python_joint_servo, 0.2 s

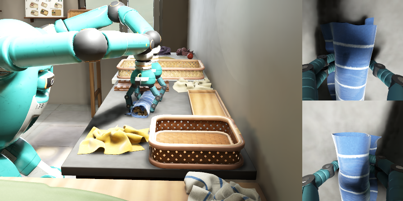R joints 122 50 -83 94 99 -85 -103, 527 -64 16, -2 0 -100, -99 13 2, 53, tips 0 -35 145, 12 35 146, -12 35 146. L joints 139 51 -109 91 -65 69 52, 547 90 17, -3 0 -100, 99 -13 -3, 64, tips 0 41 145, 12 -41 147, -12 -41 147. Torso joints 332. Base. Camera 609 -1269 391, -4 96 -27, 100 4 0
right.servo_j([2.136, 0.877, -1.451, 1.643, 1.724, -1.478, -1.790])
right.gripper.move(0.053)
right.move_thumb(0.000, -0.035, 0.145)
right.move_index(0.012, 0.035, 0.146)
right.move_middle(-0.012, 0.035, 0.146)
left.servo_j([2.421, 0.889, -1.908, 1.584, -1.138, 1.209, 0.905])
left.gripper.move(0.064)
left.move_thumb(0.000, 0.041, 0.145)
left.move_index(0.012, -0.041, 0.147)
left.move_middle(-0.012, -0.041, 0.147)
torso.move(0.332)
base.move(0.000, 0.000, 0.000)

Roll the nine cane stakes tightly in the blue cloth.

right.servo_j([2.135, 0.876, -1.452, 1.642, 1.722, -1.478, -1.790])
right.gripper.move(0.050)
right.move_thumb(0.000, -0.034, 0.145)
right.move_index(0.012, 0.032, 0.145)
right.move_middle(-0.012, 0.032, 0.146)
left.servo_j([2.418, 0.886, -1.909, 1.581, -1.140, 1.206, 0.906])
left.gripper.move(0.075)
left.move_thumb(0.000, 0.048, 0.145)
left.move_index(0.012, -0.045, 0.147)
left.move_middle(-0.012, -0.045, 0.147)
